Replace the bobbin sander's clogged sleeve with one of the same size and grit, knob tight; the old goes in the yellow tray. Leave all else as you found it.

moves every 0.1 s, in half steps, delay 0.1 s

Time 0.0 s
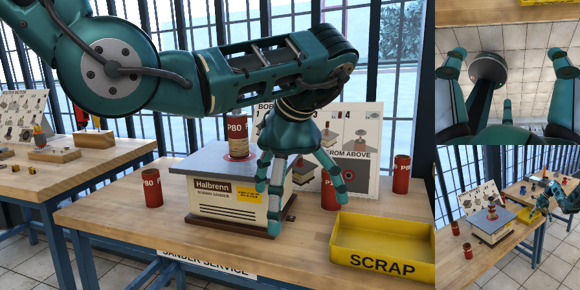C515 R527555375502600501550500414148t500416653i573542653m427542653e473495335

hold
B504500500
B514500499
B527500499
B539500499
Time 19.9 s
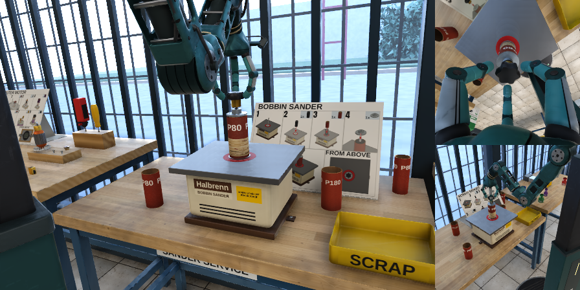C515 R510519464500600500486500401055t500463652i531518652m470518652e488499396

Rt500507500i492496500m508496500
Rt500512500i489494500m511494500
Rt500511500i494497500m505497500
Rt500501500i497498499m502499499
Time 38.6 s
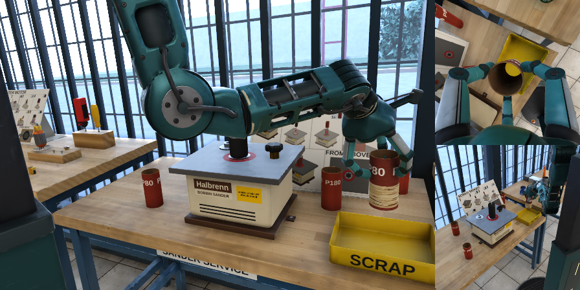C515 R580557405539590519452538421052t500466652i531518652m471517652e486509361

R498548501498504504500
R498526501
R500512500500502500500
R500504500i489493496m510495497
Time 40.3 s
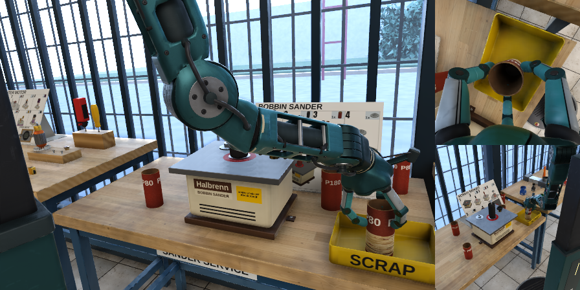C515 R580583406537592515447534422052t500466652i531518652m470517652e493507364

Rt500498500i501501500m499501500
R500502500t500498500i502501500m498501500
Rt500494500i505503500m495503500
R500500500t500492500i507504500m492504500
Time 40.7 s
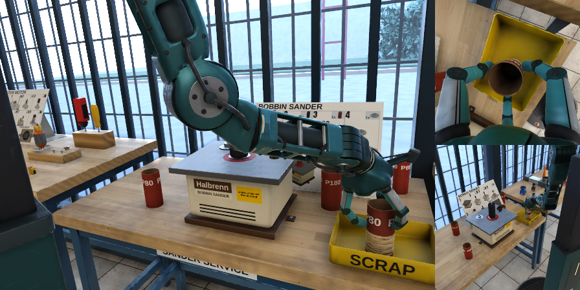C515 R580583405537592515447534422058t500463652i533519652m468518652e493507364

Rt500493500i505503500
hold
hold
hold
hold
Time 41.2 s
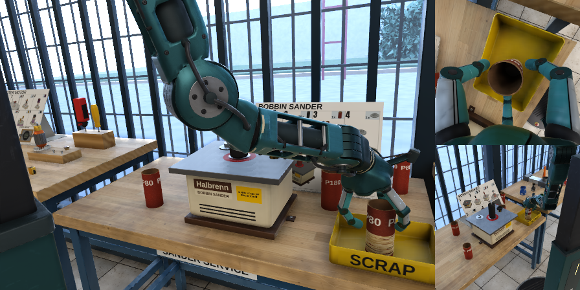C515 R580583405537592515447534422073t500455652i539522652m461522652e493507364

hold
R500474500t500497500i503501500m498501500
R500444500
R498422501502498499500
R494412501501494497500
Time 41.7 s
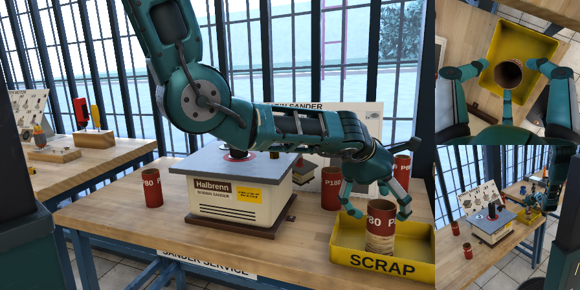C515 R580575406537592516448534422077t500453652i541523652m460523652e491508363

R482404509501490494500
R470404516503488493500
R453412527503486493500
R440424537502484492500
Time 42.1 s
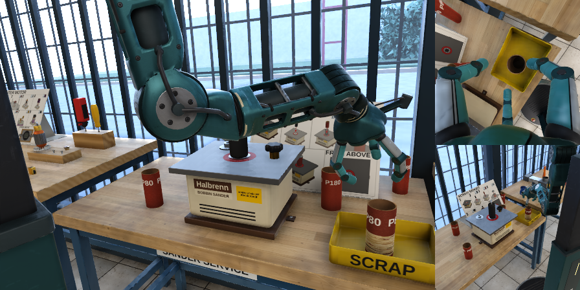C515 R575554408540590520455538419078t500453652i541524652m459523652e483509361

R432430542504482491500
R429432541506480491500
R427434542506478491500
R427436542506478491500
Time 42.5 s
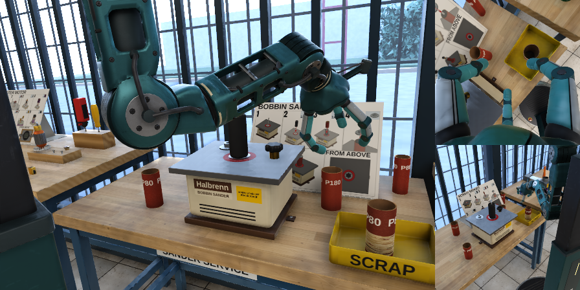C515 R560539417542586528469543415078t500453652i541524652m459523652e473510358

R426440543507478493500
R422446545509476495500
R419454547509474495500
R415460550509474495500
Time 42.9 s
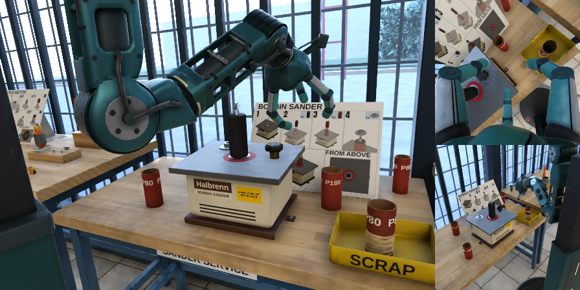C515 R544526426541582540487548414078t500453652i541524652m459523652e467510354

R415466550508474498500
R414470551507474500500
R412478552506472501500
R411486554506472501500
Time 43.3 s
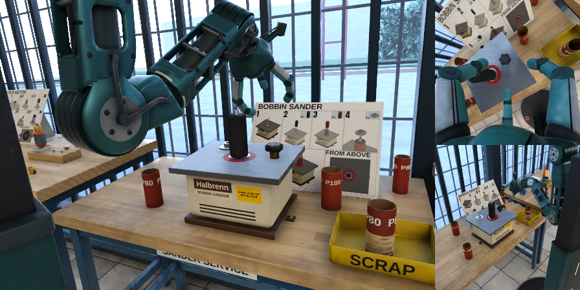C515 R525519438535579551504553415078t500453652i541524652m459523652e464509350

R410494555505472504500
R410500555503472505500
R410506555500472504500
R411512554498472504500
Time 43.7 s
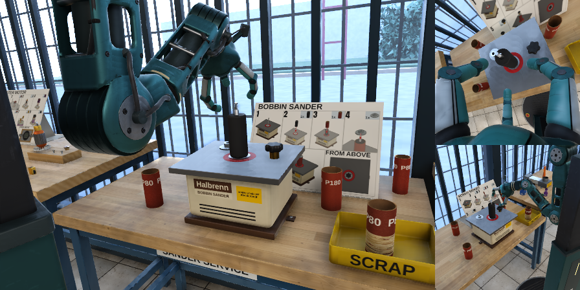C515 R505518449522578558520555419078t500453652i541524652m459523652e466509348

R411518554496472505500
R413526553496474505500
R415534552495474503500
R416540551492474502500
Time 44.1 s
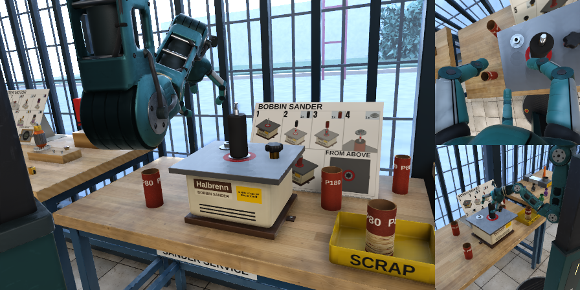C515 R485522461509581559534553422078t500453652i541524652m459523652e470510353

R419546552491476501500
R423552550491478501500
R425560546490478499500
R428564547490478499500
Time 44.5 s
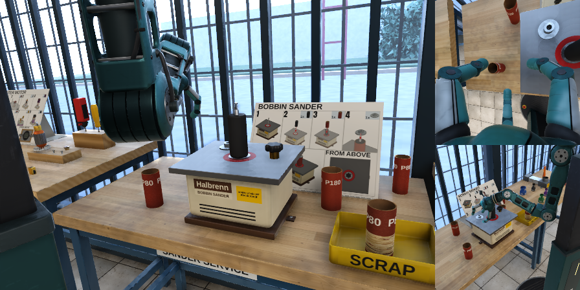C515 R467533471499584553548547426078t500453652i541524652m459523652e472510362

R429568546490480499500
R431568545492482498500
R432568542492484498500
R435566540492486498500
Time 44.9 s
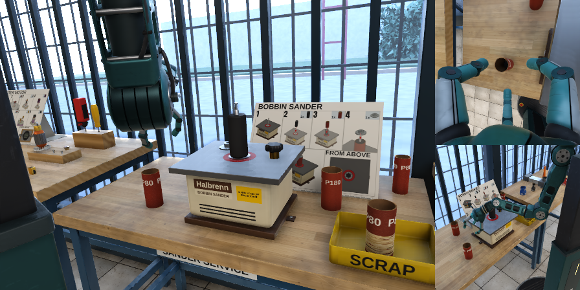C515 R452547480493588547559541430078t500453652i541524652m459523652e471508374

R451562530494488499500
R469558522496490498500
R486550511497494499500
R496538505498496501500
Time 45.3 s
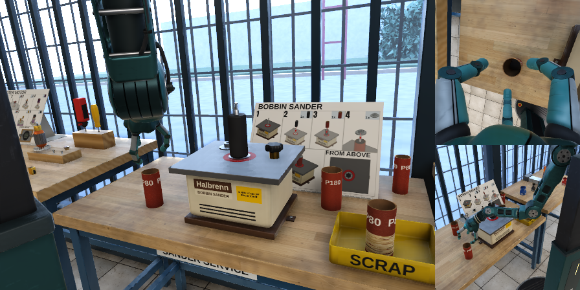C515 R442561486491590542565537434078t500453652i541524652m459523652e468505385

R501522502
R502508499
R502502499
hold
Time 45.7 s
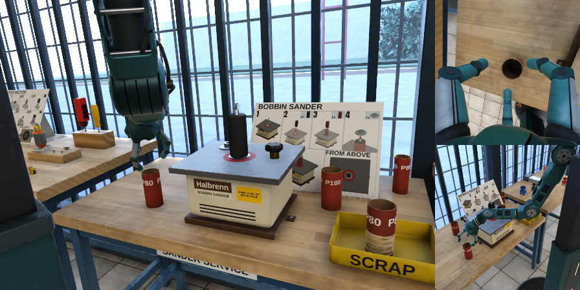C515 R442565486490590541566537434078t500453652i541524652m459523652e467504387

R500500500
hold
R500504500t500502500i498499500m501499500
R501526502t500503500i496497500m504497500
R500550504t500502500i499499500m501499500
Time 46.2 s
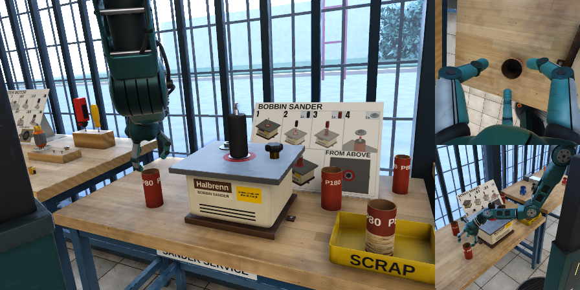C515 R442566486490590541566537434076t500453652i540523652m460523652e467504387

R500564504
R499568503
R501558502
R502542499
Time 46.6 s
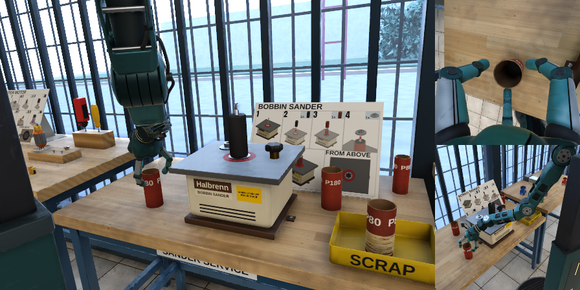C515 R442579487490591541566537434074t500455652i539523652m461523652e467502393

R502522499501500497500
hold
hold
Rt500502500i498499500m502499500
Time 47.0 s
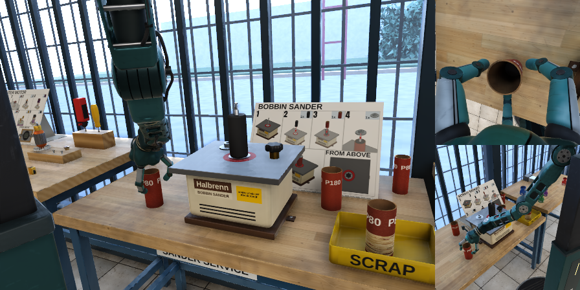C515 R442584487491591541566536434074t500455652i539523652m461523652e466499398

Rt500508500i493496500m507496500
Rt500512500i490494500m510494500
Rt500512500i490494500m510494500
Rt500507500
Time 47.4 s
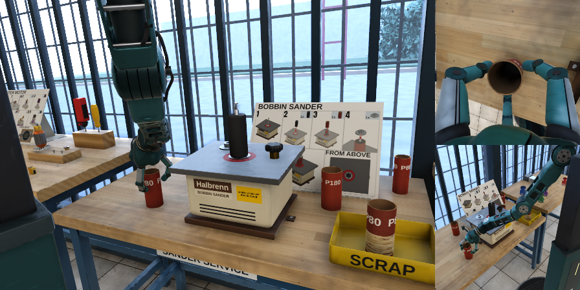C515 R442584487491591541566536434057t500464652i532519652m468518652e466499398

Rt500502499i496498499m504498499
Rt500505498i492495497m508495497
Rt500509497i488493496m512493496
R500496500
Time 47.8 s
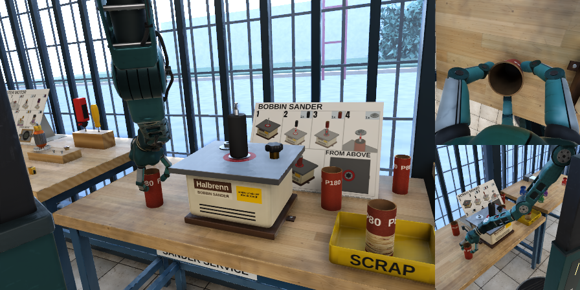C515 R442584487491591541566536434053t500466652i530518652m470517652e466499398

R498480501m511494496
R500466500
R500472500
R502490499
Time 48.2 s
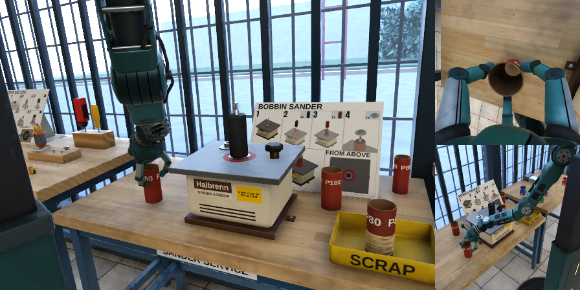C515 R442579487491591541566536434052t500467652i530517652m470517652e466501395

hold
hold
R500474500504502502500
R500442500507504503500
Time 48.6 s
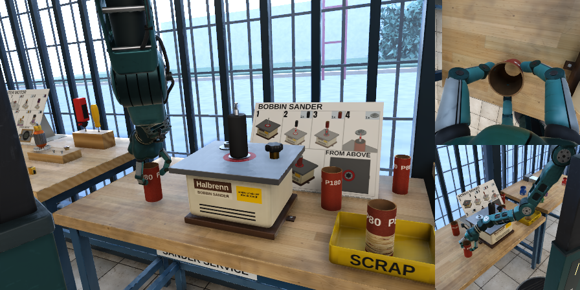C515 R442578487491591542566537434052t500467652i530517652m471517652e466501394

R501418497511508503500
R501406497515510505500
R502398496518512506500
R511396495519514505500
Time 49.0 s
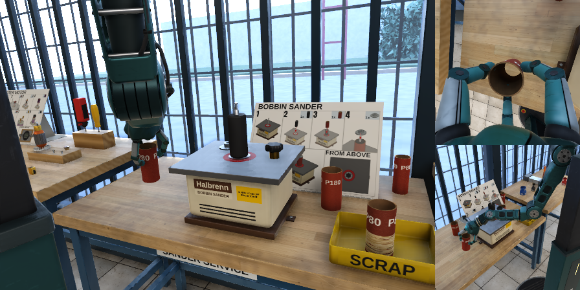C515 R442560487491586550561545434052t500467652i530517652m471517652e468506383

R538410486519514505500
R565424476518516506500
R581432471514518503500
R585434471510518501500
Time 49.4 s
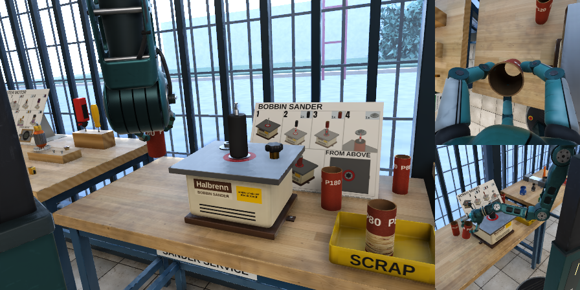C515 R452541483495578562551555434052t500467652i530517652m471517652e470509372

R584436472504520500500
R582438473497520499500
R583438475492520498500
R586436475486520497500
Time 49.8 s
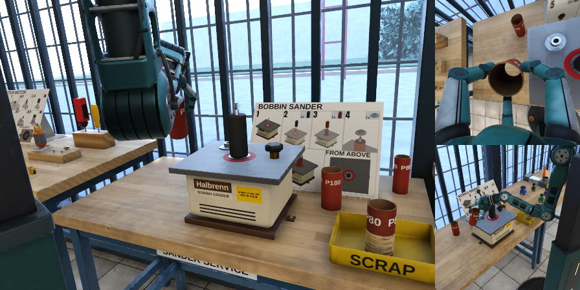C515 R470527477503577563542556429052t500467652i530517652m471517652e472510365

R586434475481520500500
R588434474479520501500
R586434475477520500500
R586434475475518501500
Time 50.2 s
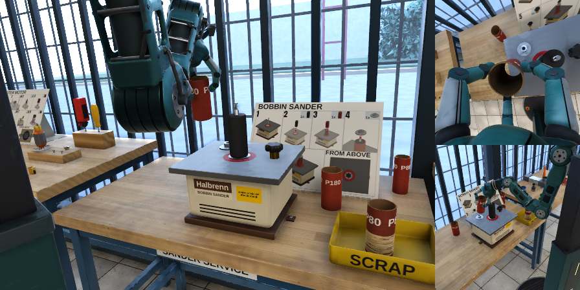C515 R489513471512585552530547417052t500467652i530517652m470517652e474509371

R583436475478514502500
R581446476482512504500
R562486483488508503500
R539528488
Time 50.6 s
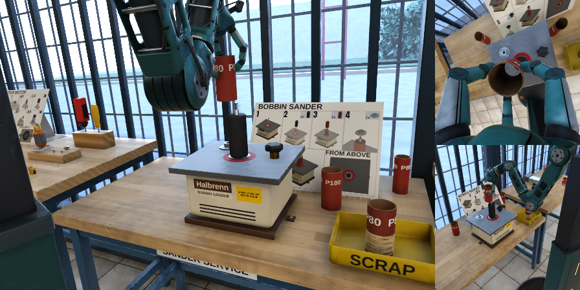C515 R507501466514591538520535408052t500467652i530517652m471517652e483504386

R516544492497500499500
R503538498
R498528501
R500520500
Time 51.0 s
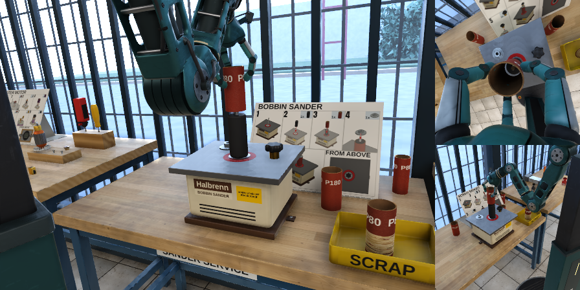C515 R510509464514592536520533408052t500467652i530517652m471517652e484505383

R501516502
R501516502
R500518500
R499520498
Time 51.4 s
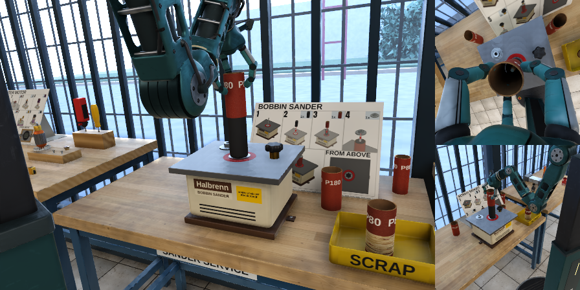C515 R510513464514592536520533408052t500467652i530517652m471517652e483506380

R499514498
hold
hold
hold
R500524500
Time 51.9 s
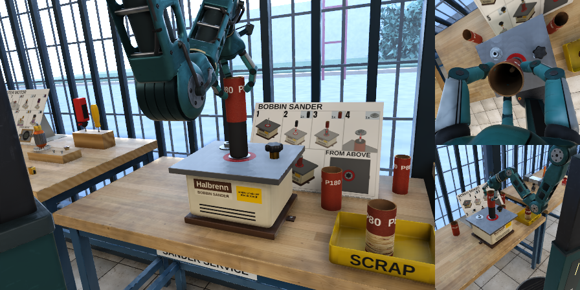C515 R510516464514592536520533408051t500467652i530517652m471517652e482507379

R500550500
R500568500
R500574500
R500572500
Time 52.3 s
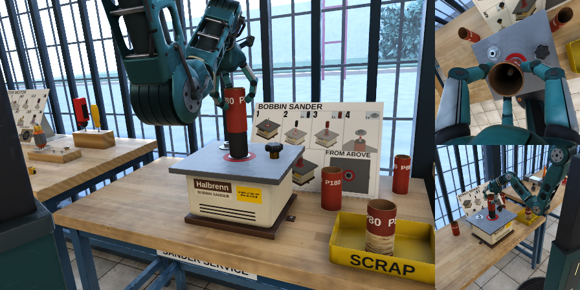C515 R510525464514592536520533408051t500467652i530517652m471517652e480508374

R500562500
R500548500
R500534500t500505498i492495497m508496497
R500518500t500502499i497498499m503499499
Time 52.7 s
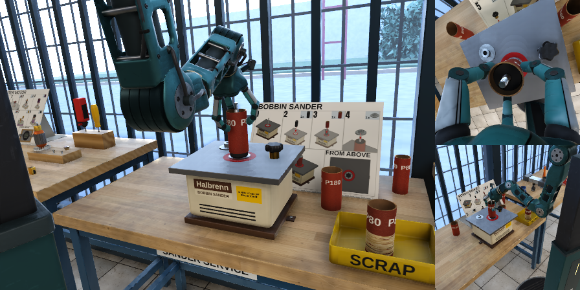C515 R510538464514592536520533408051t500467652i530517652m471517652e478509370

Rt500499500i501500500m499500500
Rt500499500i501501500
Rt500498500i501501500m499501500
Rt500498500i502501500m498501500
Rt500494500i505503500m495503500
Rt500493500i506503500m494504500
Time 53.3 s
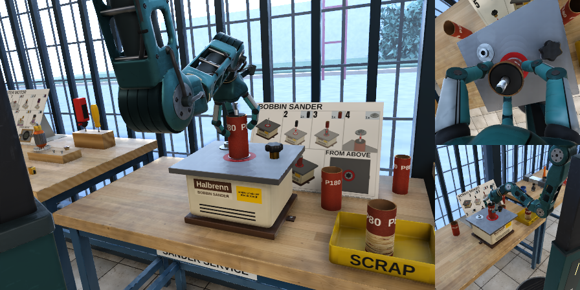C515 R510541464514592536520533408058t500463652i533519652m468518652e477509369

hold
hold
hold
hold
R500476500
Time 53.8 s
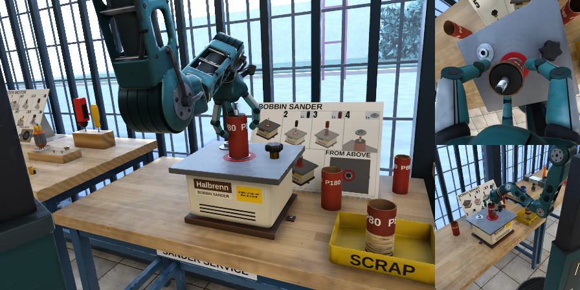C515 R510541464514592536520533408070t500457652i538522652m463522652e477509369

R500448500
R500426500497500499500
R499416503494500501500t500502500i498499500m502499500
R498408513490498504500t500508500i493496500m507496500
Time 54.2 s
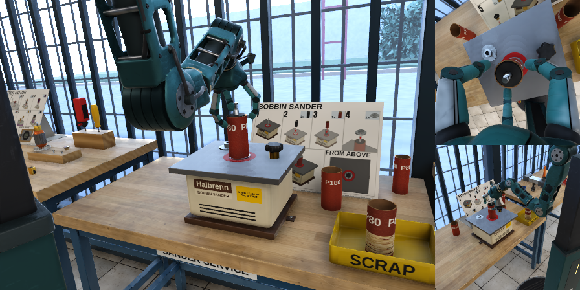C515 R510531464515592536520532408070t500457652i538522652m462522652e479508372

R495412526486496504500t500511500i490494500m510494500
R486444558483496506500t500511500i490494500m510494500
R481480587481496507500t500503500i497498500m503498500
R478516594481496507500t500503499i495497499m504498499
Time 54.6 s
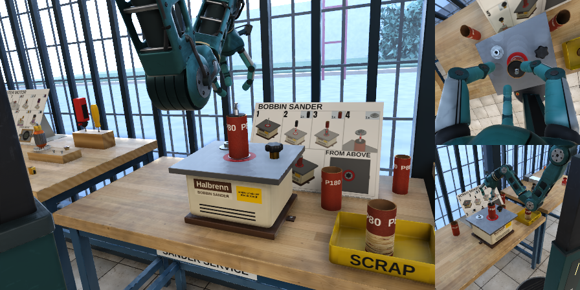C515 R509514470511596527521525405050t500468652i529517652m471517652e485503389

R480544583481496507500t500501500i499499500m501499500
R487572555483496506500t500503501i497498501m503498501
R496590528485496507500t500503501i497498501
R501596509487496506500t500502499i497498499m503498499
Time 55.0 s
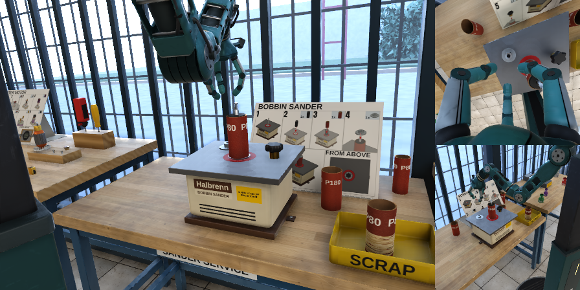C515 R504523487506599512523511403044t500470652i526515652m474515652e487494405

R501594502487496506500t500507498i491495497m509495497
R501582502490498504500t500501500i499500500m501500500
R501568502495498503500t500499501
R500548500497498502500
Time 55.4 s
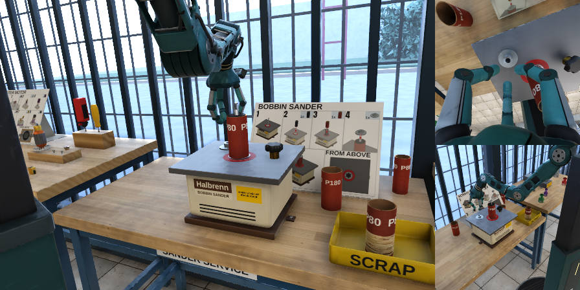C515 R504542488501600502525502403031t500476651i520512651m480512651e488492408

R501532497498500501500
R502516499
R502508499
hold
